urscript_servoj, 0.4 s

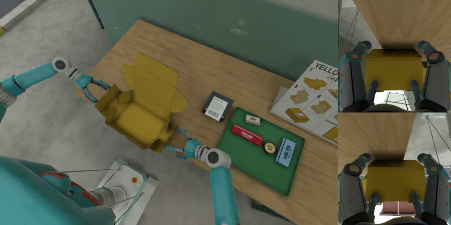R joints 52 73 -56 92 132 -59 -121, 481 -269 890, 5 77 -64, -68 50 54, 115, tips 0 -64 123, 64 0 123, 0 64 123, -63 0 123. L joints 54 58 -49 83 121 -68 -117, 512 210 887, -3 -76 -65, 74 42 -53, 114, tips 0 64 124, 64 0 123, 0 -64 123, -64 0 124. Torso joints 391. Base. Camera 337 -332 1632, 32 22 -92, 49 -87 -4
servoj([0.9003, 1.2738, -0.9761, 1.6070, 2.3084, -1.0274, -2.1044]) # right
rq_move(23) # right
set_thumb([0.000, -0.064, 0.123]) # right
set_index([0.064, 0.000, 0.123]) # right
set_middle([0.000, 0.064, 0.123]) # right
set_ring([-0.063, 0.000, 0.123]) # right
servoj([0.9422, 1.0114, -0.8566, 1.4479, 2.1078, -1.1819, -2.0362]) # left
rq_move(24) # left
set_thumb([0.000, 0.064, 0.124]) # left
set_index([0.064, 0.000, 0.123]) # left
set_middle([0.000, -0.064, 0.123]) # left
set_ring([-0.064, 0.000, 0.124]) # left
set_torso([0.391])
set_base([0.000, 0.000, 0.0000])

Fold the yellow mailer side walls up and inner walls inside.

servoj([0.9726, 1.2262, -1.0458, 1.6800, 2.2488, -0.9232, -1.9801]) # right
rq_move(24) # right
set_index([0.063, 0.000, 0.123]) # right
set_ring([-0.064, 0.000, 0.123]) # right
servoj([1.0006, 0.9389, -0.9136, 1.4936, 2.0541, -1.1049, -1.9282]) # left
rq_move(23) # left
set_thumb([0.000, 0.063, 0.123]) # left
set_ring([-0.064, 0.000, 0.123]) # left
set_torso([0.389])
set_base([0.000, 0.000, -0.0001])
